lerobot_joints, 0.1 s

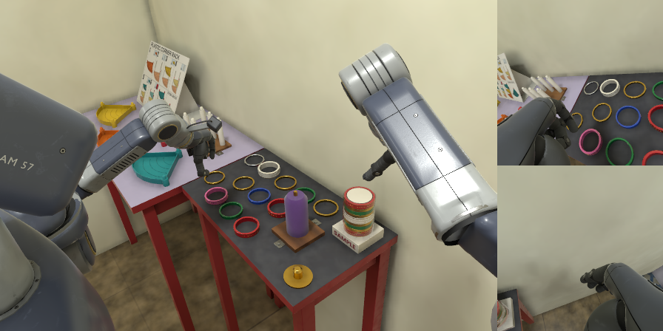R joints 16 105 -71 74 70 -105 111, 573 -53 319, 11 36 -93, 63 -75 -21, 96, tips 15 -12 123, 21 106 124, 4 106 125, -13 107 122, -28 104 102. L joints 78 72 -67 106 46 -89 55, 488 423 190, 11 -4 -99, -78 -62 -6, 31, tips 16 -12 113, 16 -74 108, 6 -44 75, -10 -40 66, -21 -39 59. Torso joints 581. Base. Camera 80 -298 718, 49 67 -55, 75 -65 -12
{"right_j1.pos": 16.2, "right_j2.pos": 105.5, "right_j3.pos": -71.3, "right_j4.pos": 74.4, "right_j5.pos": 70.2, "right_j6.pos": -105.1, "right_j7.pos": 110.9, "right_grip.pos": 100, "right_thumb_x.pos": 14.9, "right_thumb_y.pos": -12.0, "right_thumb_z.pos": 123.1, "right_index_x.pos": 21.1, "right_index_y.pos": 105.6, "right_index_z.pos": 124.2, "right_middle_x.pos": 3.9, "right_middle_y.pos": 106.3, "right_middle_z.pos": 125.3, "right_ring_x.pos": -12.5, "right_ring_y.pos": 106.7, "right_ring_z.pos": 121.6, "right_little_x.pos": -28.2, "right_little_y.pos": 104.4, "right_little_z.pos": 102.2, "left_j1.pos": 77.5, "left_j2.pos": 72.3, "left_j3.pos": -67.1, "left_j4.pos": 106.0, "left_j5.pos": 46.0, "left_j6.pos": -88.8, "left_j7.pos": 55.1, "left_grip.pos": 33, "left_thumb_x.pos": 15.7, "left_thumb_y.pos": -12.3, "left_thumb_z.pos": 113.3, "left_index_x.pos": 16.3, "left_index_y.pos": -73.6, "left_index_z.pos": 108.2, "left_middle_x.pos": 6.2, "left_middle_y.pos": -43.8, "left_middle_z.pos": 74.6, "left_ring_x.pos": -9.9, "left_ring_y.pos": -39.8, "left_ring_z.pos": 66.3, "left_little_x.pos": -21.4, "left_little_y.pos": -39.5, "left_little_z.pos": 59.4, "t1.pos": 580.7, "forward.pos": 0.0, "left.pos": 0.0, "turn_left.pos": 0.0}

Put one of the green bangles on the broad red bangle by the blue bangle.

{"right_j1.pos": 16.2, "right_j2.pos": 105.4, "right_j3.pos": -71.3, "right_j4.pos": 74.5, "right_j5.pos": 70.2, "right_j6.pos": -105.1, "right_j7.pos": 111.0, "right_grip.pos": 100, "right_thumb_x.pos": 14.9, "right_thumb_y.pos": -12.0, "right_thumb_z.pos": 123.1, "right_index_x.pos": 21.1, "right_index_y.pos": 105.6, "right_index_z.pos": 124.2, "right_middle_x.pos": 3.9, "right_middle_y.pos": 106.3, "right_middle_z.pos": 125.3, "right_ring_x.pos": -12.6, "right_ring_y.pos": 106.7, "right_ring_z.pos": 121.6, "right_little_x.pos": -28.2, "right_little_y.pos": 104.3, "right_little_z.pos": 102.2, "left_j1.pos": 75.6, "left_j2.pos": 67.5, "left_j3.pos": -72.3, "left_j4.pos": 100.0, "left_j5.pos": 39.7, "left_j6.pos": -83.0, "left_j7.pos": 55.3, "left_grip.pos": 17, "left_thumb_x.pos": 16.8, "left_thumb_y.pos": -24.3, "left_thumb_z.pos": 106.3, "left_index_x.pos": 17.3, "left_index_y.pos": -62.6, "left_index_z.pos": 108.2, "left_middle_x.pos": 6.2, "left_middle_y.pos": -43.8, "left_middle_z.pos": 74.5, "left_ring_x.pos": -10.1, "left_ring_y.pos": -39.6, "left_ring_z.pos": 66.9, "left_little_x.pos": -21.2, "left_little_y.pos": -39.5, "left_little_z.pos": 59.3, "t1.pos": 581.6, "forward.pos": 0.0, "left.pos": 0.0, "turn_left.pos": 0.0}
